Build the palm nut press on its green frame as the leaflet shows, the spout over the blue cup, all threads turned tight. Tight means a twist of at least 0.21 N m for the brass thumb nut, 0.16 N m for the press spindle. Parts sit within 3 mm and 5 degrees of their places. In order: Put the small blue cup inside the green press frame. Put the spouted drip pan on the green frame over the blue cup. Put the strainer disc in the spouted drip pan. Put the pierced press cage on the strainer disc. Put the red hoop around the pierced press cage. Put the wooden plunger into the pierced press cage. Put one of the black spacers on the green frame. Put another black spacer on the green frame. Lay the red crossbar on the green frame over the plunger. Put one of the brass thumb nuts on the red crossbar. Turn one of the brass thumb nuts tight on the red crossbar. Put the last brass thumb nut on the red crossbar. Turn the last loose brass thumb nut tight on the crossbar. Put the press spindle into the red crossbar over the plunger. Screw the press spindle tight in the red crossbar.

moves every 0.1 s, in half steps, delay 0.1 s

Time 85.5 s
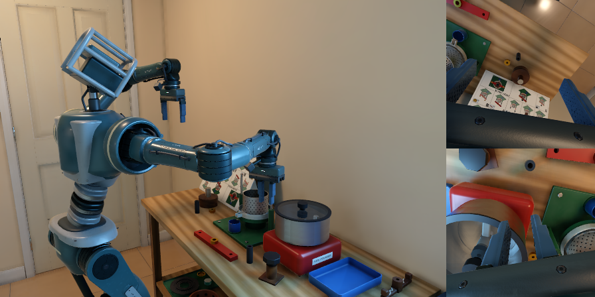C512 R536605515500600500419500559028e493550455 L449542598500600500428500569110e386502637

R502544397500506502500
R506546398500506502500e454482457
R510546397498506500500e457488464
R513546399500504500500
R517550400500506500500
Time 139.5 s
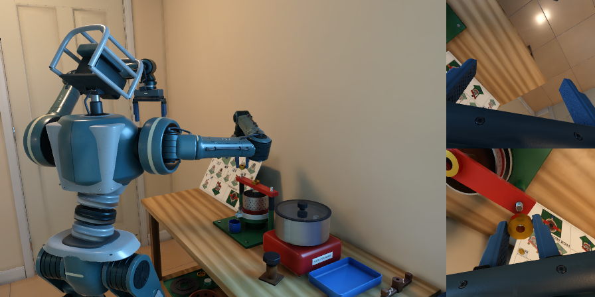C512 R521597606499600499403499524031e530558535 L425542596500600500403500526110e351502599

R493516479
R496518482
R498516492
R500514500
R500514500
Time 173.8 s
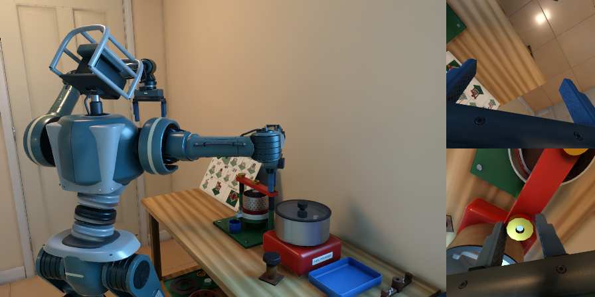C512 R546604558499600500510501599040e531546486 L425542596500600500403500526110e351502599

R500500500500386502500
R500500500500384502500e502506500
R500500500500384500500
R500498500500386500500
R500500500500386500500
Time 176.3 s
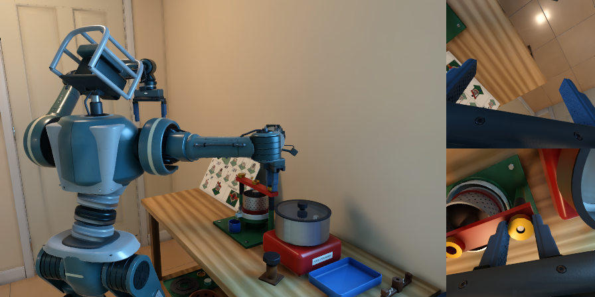C512 R546604558498600500517500401031e531547486 L425542596500600500403500526110e351503599

R500500500500614500500
R500500500500614500500
R500500500498614500500
R500500500498614500500
R500500500500614500500
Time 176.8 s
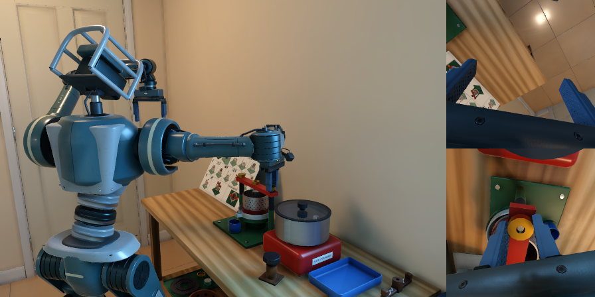C512 R546604558499600500423499436031e531546486 L425542596500600500403500526110e351503599

R500500500500614500500e502506502
R500500502498614500500
R500500502498614500500
R500500502500616498500
R502500502500614498500
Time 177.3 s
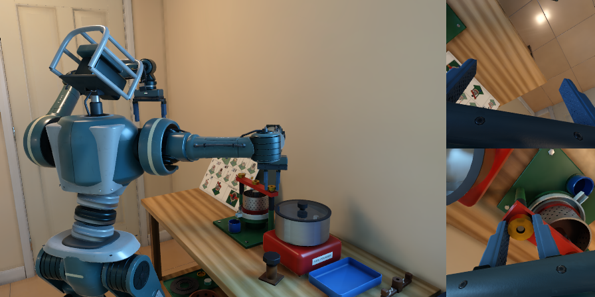C512 R546604558498600500406499535031e531547486 L425542596500600500403500526110e351503599

R502500502500614500500
R502500502500616498500
R502500502500614498500
R502500500500612498500
R502500500500614498500
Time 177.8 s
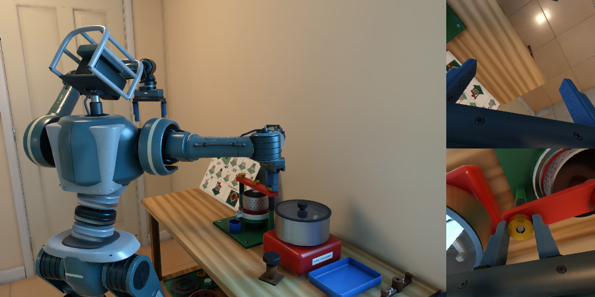C512 R546604558499600500482500598031e531547486 L425542596500600500403500526110e351503599

R502500500500616498500
R502500500500614498500
R502500500500614500500
R502500500500612500500
R502500500498614498500
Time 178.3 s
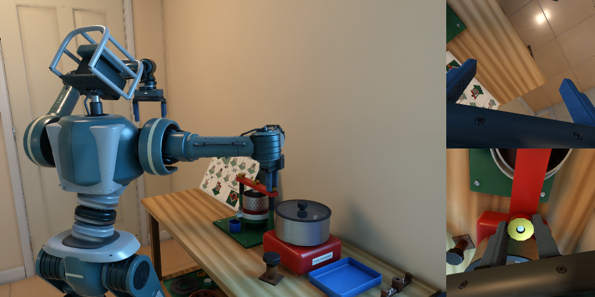C512 R546604558499600500576501565031e531546486 L425542596500600500403500526110e351503599

R502500500498606498500e500508502 Le500500502
R502500500500570500500
R502498500500528500500
hold
hold
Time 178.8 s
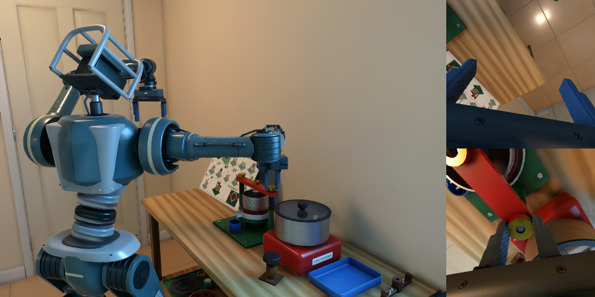C512 R546605558499600499600501509031e531547486 L425542596500600500403500526110e351503600

R502498500500486500510
R502498500500468500508
R500500500500434500500
R498502500500406500500
R498502500500392500500
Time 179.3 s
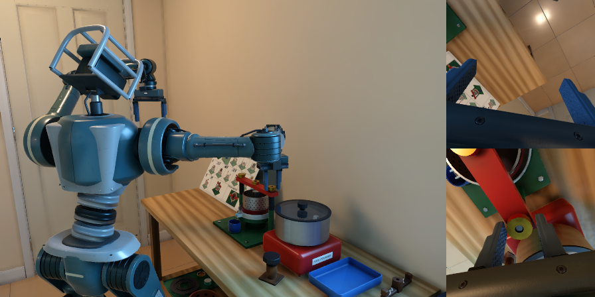C512 R547604558499600500591501542039e531547486 L425542596500600500403500526110e351503600

R500500500500390500500
R500500500500388500500
R500500500500390502500
R500500500500388502500
R500500500500388500500
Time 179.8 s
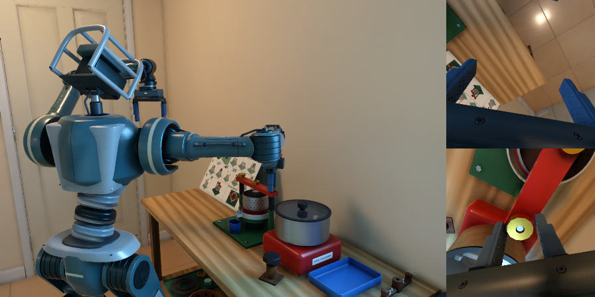C512 R546604558499600500514500599039e531547486 L425542596500600500403500526110e351503600

R500500500500388500500
R500500500500390500500
R500500500500390500500
R500500500500388500500
R500500500500390500500e502506502
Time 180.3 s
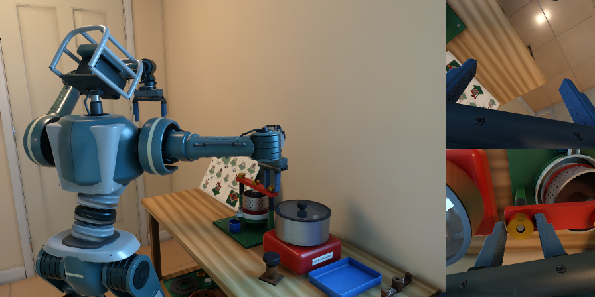C512 R546604558499600500423499564039e531546486 L425542596500600500403500526110e351503600

R500500500500390502500
R500500500500388502500
R500500498500388500500
R500500500500390500500
R500500500500388500500
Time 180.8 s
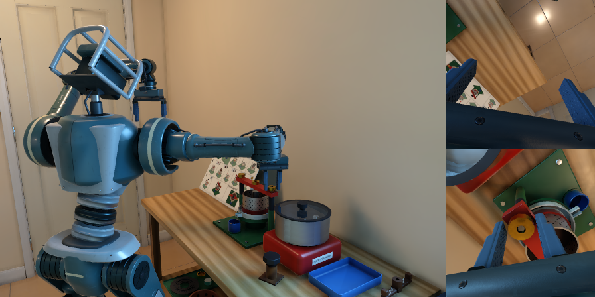C512 R546604558499600500405499468039e531547486 L425542596500600500403500526110e351503600

R500500500500390500500
R500500500500390500500
R500500500500390500500
R500500500500390502500
R500500500500390502500
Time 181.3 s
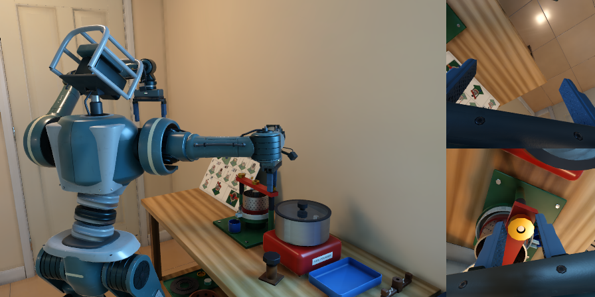C512 R546604558499600499478499403039e531547486 L425542596500600500403500526110e351503600

R500500500500390500500
R500500500502390500500
R500500500502388500500
R500500500500390500500e502506500
R500500500500400500461
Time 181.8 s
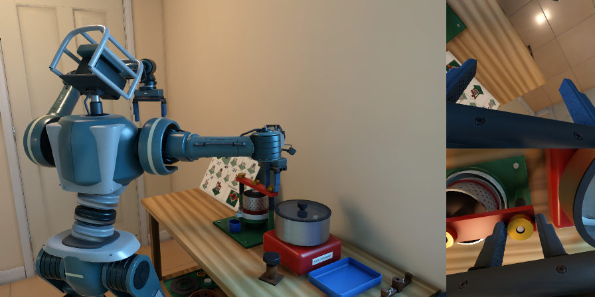C512 R546604558499600500571500430039e531547486 L425542596500600500403500526110e351503600

R500498500500448502500
R500500498500506500500
R500500500500560500500
R500500500500594500500
R500500500498608500500
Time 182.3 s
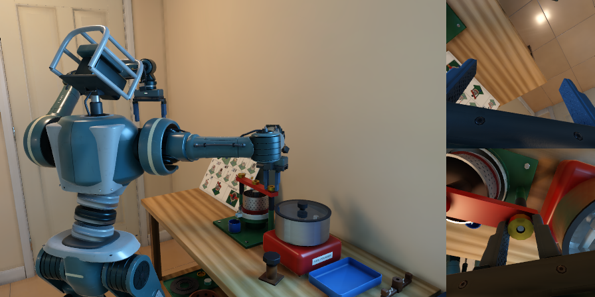C512 R546604558499600500575501434031e531547486 L425542596500600500403500526110e351503599

R500500500498612500500
R500500500500610498500
R500500500500612498500
R500500500498610500500
R500500500498610500500
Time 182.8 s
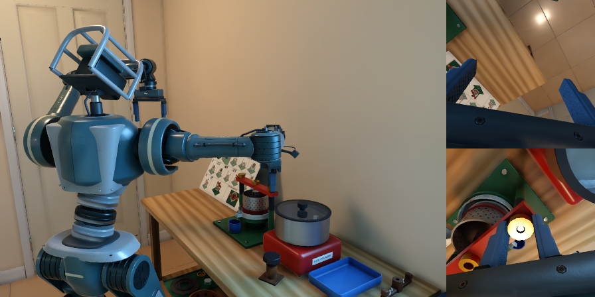C512 R546604558499600500484500401031e531547486 L425542596500600500403500526110e351503599

R500500500498612500500
R500500500498610498500
R500500500498610498500
R500500500500612500500e502506502
R500500502500612500500
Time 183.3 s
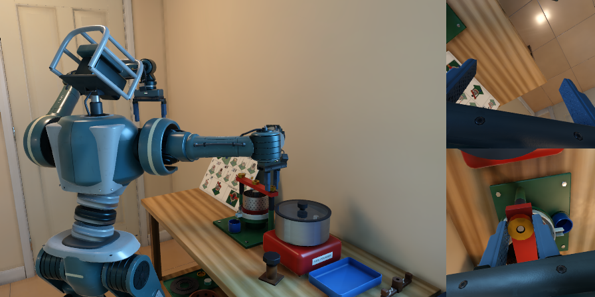C512 R546604558499600499408499462031e531547486 L425542596500600500403500526110e351503599

R500500502500612500500
R500500502500610500500
R500500502500610500500
R500500502500610498500
R502500500500612498500
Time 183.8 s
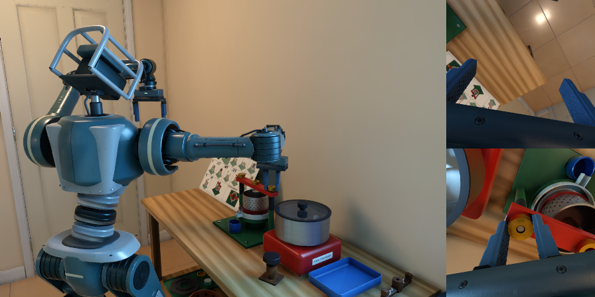C512 R546605558498600500419499559031e531547486 L425542596500600500403500526110e351503599

R502500500500610498500
R502500500500610498500
R502500502500610498500
R502500500500612498500
R502500500500612498500
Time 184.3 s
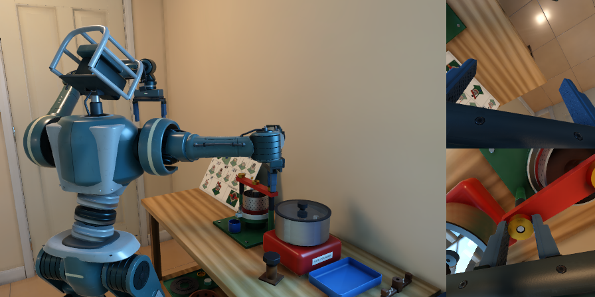C512 R546605558499600500507500600031e531546486 L425542596500600500403500526110e351503599

R502500500500610500500
R502500500500610500500
R502500500498612500500
R502500500498610498500e500508502 Le500500502
R502500500498604498500
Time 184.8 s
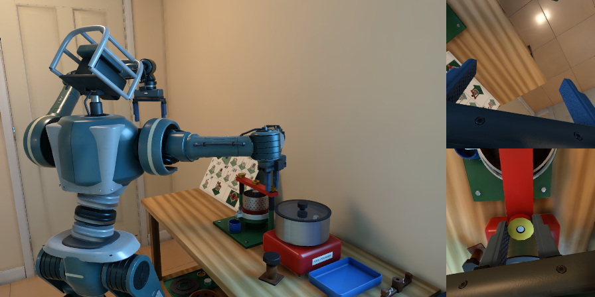C512 R546605558499600500588501547031e531547486 L425542596500600500403500526110e351503600

R502500500500568500500
hold
hold
R502500500500500500500
hold
R502500500500500500510
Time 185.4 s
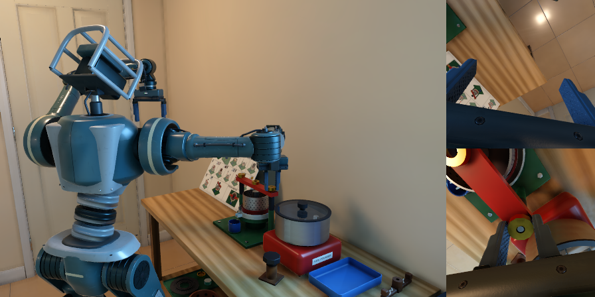C512 R546605558499600500600501509031e531547486 L425542596500600500403500526110e351503600

R502500500500500500508
hold
hold
R498500500500492500500
R498500500500454500500
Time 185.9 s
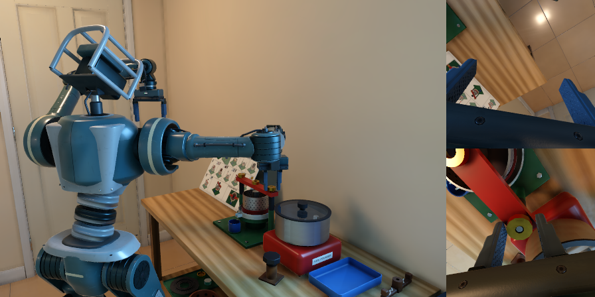C512 R547605558499600500599501511039e531547486 L425542596500600500403500526110e351503600

R500500500500414500500
R500500500500394500500
R500500500500392500500
R500500500500392500500
R500500500500392500500
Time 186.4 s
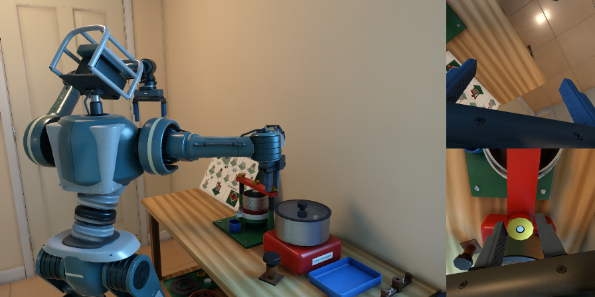C512 R546605558499600500554501584039e531547486 L425542596500600500403500526110e351503600

R500500500500392502500
R500500500500392502500
R500500500500390500500
R500500500500390500500
R500500500500392500500
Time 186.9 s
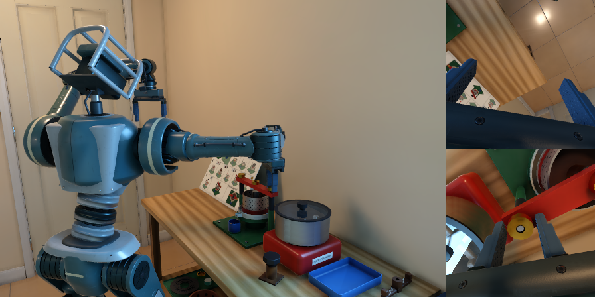C512 R546605558499600500459500591039e531546486 L425542596500600500403500526110e351503600

R500500500500390502500
R500500500500392502500
R500500500500392500500e502506500
R500500500500390500500
R500500500500390500500
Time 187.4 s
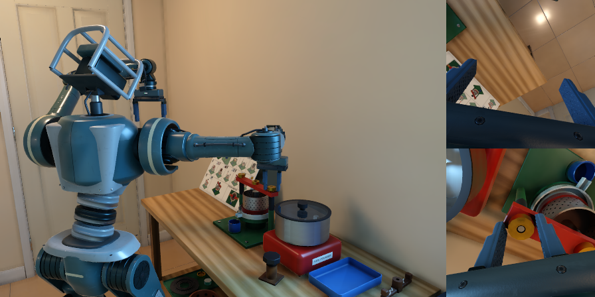C512 R546605558499600500401499514039e531547486 L425542596500600500403500526110e351503600

R500500500500392500500
R500500500500392500500
R500500500500390502500
R500500500500392502500
R500500500500392500500
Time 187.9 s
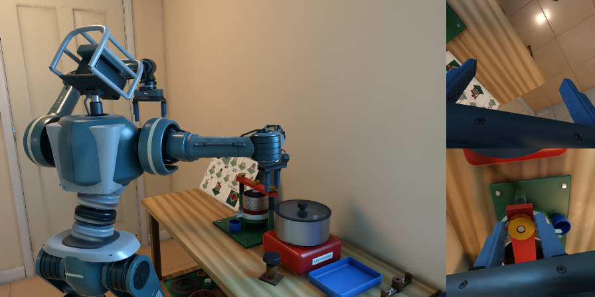C512 R546605558498600499434498425039e531547486 L425542596500600500403500526110e351503600

R500500500500392500500
R500500500500390500500
R500500500500392502500
R500500500500392502500
R500500500502392500500
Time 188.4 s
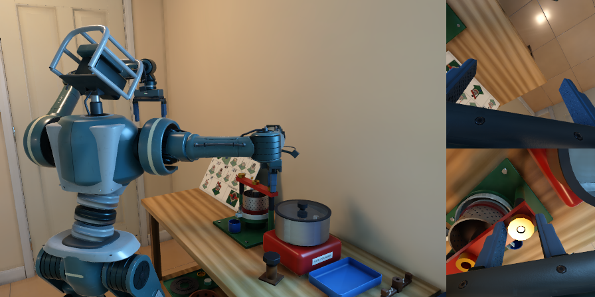C512 R546605558498600499527499404039e531547487 L425542596500600500403500526110e351503600

R500500500502392500500
R500500498500400500500e502506500
R500500500500436500500
hold
hold
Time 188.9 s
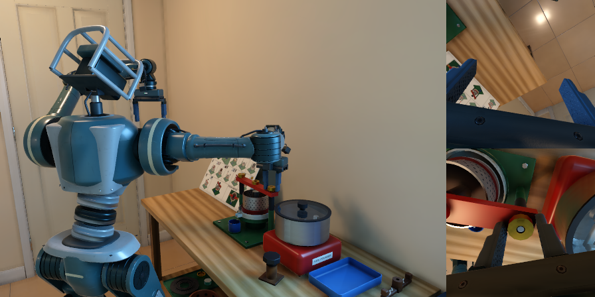C512 R546605558499600499582500443039e531547486 L425542596500600500403500526110e351503600

R500500498500500500461
hold
hold
hold
R502500500500508500500
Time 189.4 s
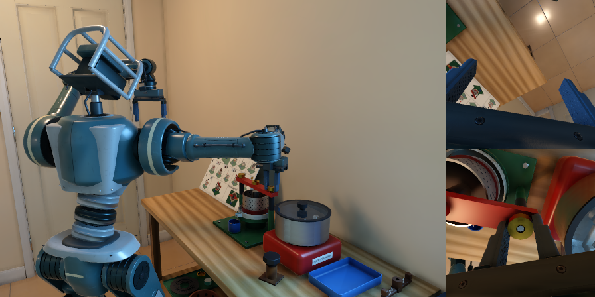C512 R546605558499600500582500443031e531547486 L425542596500600500403500526110e351503600

R502500500500546500500
R500500500500586500500
R500500500500604500500
R500500500500608500500
R502500500500610500500
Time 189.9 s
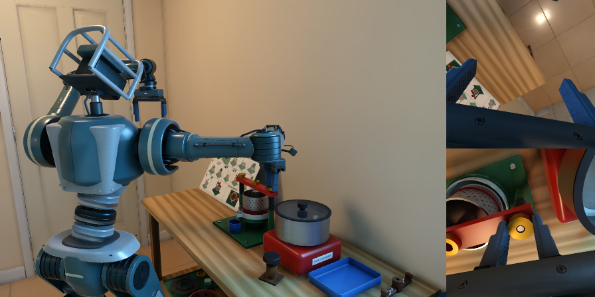C512 R546605558499600500525500403031e531547486 L425542596500600500403500526110e351503600

R502500500498610500500
R502500500498610500500
R500500500498610500500
R500500500498608500500
R500500500498610500500
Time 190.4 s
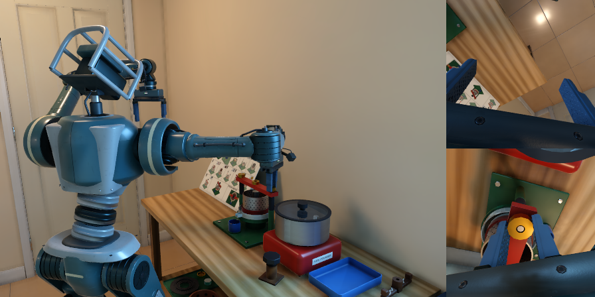C512 R546605558499600500432499427031e531546486 L425542596500600500403500526110e351503600

R502500500498610500500
R502500500498610500500
R500500500498610500500
R500500500498610500500
R500500500498608500500e500508502 Le500500502
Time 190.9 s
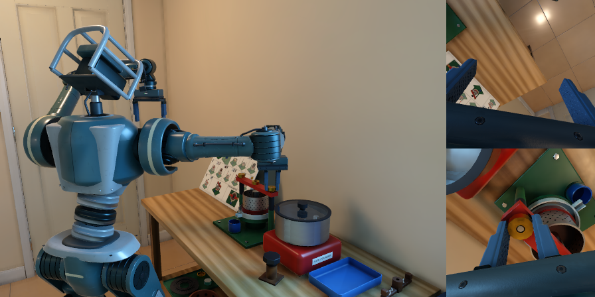C512 R546605558499600500402499519031e531546486 L425542596500600500403500526110e351503600

R500500500498608500500
R500500500498610500500
R500500500500610500500
R500500500500608498500
R500500500500610498500
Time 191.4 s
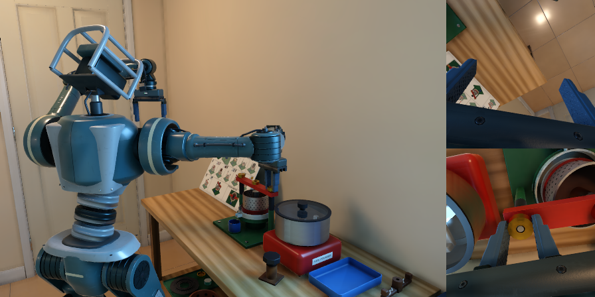C512 R546605558499600500462499593031e531547486 L425542596500600500403500526110e351503600

R500500500498612498500
R500500500498608500500
R500500500498608500500
R500500500498610500500
R500500500498610500500
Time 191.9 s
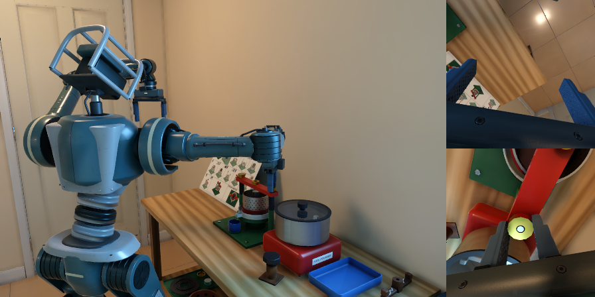C512 R546605558499600500558501581031e531546486 L425542596500600500403500526110e351503600

R500500500498608500500
R500500500498610500500
R500500500500604500500
R502500500500568500500
R502500500498528500500
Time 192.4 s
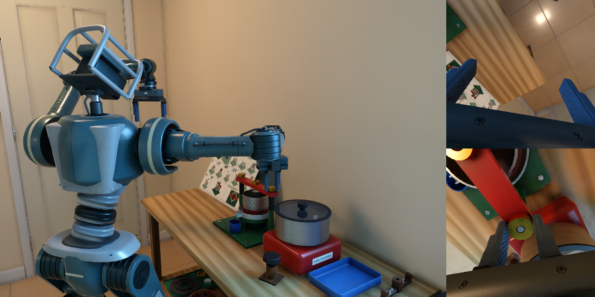C512 R546605558499600500600501509031e531546486 L425542596500600500403500526110e351503600

hold
hold
R500500502500500500510
R500500502500500500509
hold
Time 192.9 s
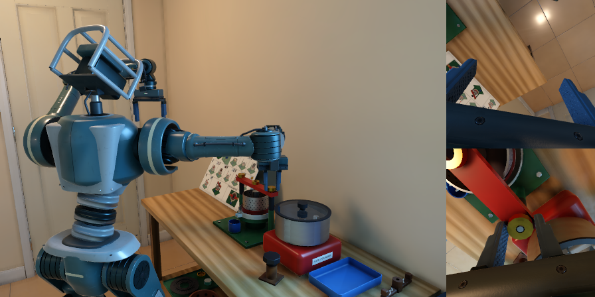C512 R546605558499600499600501506040e531546486 L425542596500600500403500526110e351503600

hold
R500500498500494500500
R500502500500462500500
R500502500500426500500
R500500500500408500500
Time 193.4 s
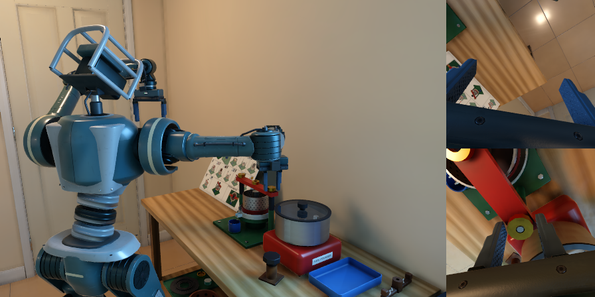C512 R546605558499600499595501532040e531546486 L425542596500600500403500526110e351503600

R500500500500406500500
R500500500500406502500
R500500500500414502500
R500500500500444500500
hold
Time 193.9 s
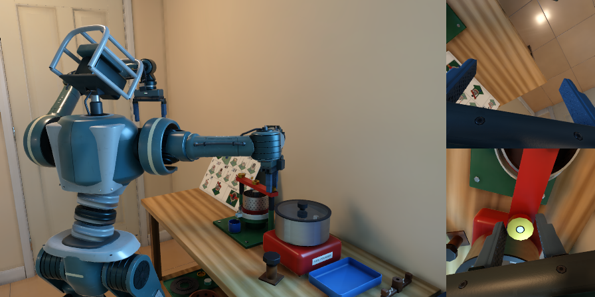C512 R546605558499600499547501588040e531546486 L425542596500600500403500526110e351503600

hold
R500500500500500500460
hold
hold
hold
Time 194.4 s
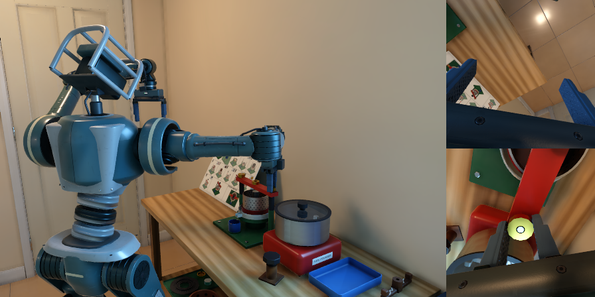C512 R546605558499600499546501589031e531546486 L425542596500600500403500526110e351503600

R500500500500508500500
R500500500500544500500
R502500500500584500500
R502500500500604500500
R500500500500602500500
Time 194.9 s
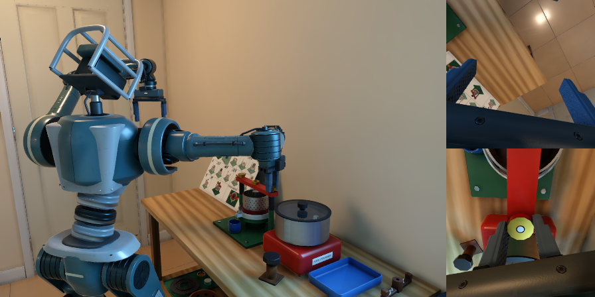C512 R547605558499600500583501556031e531546486 L425542596500600500403500526110e351503600

R500500502500566500500
R500500502498526500500
hold
hold
R500500500500502500515
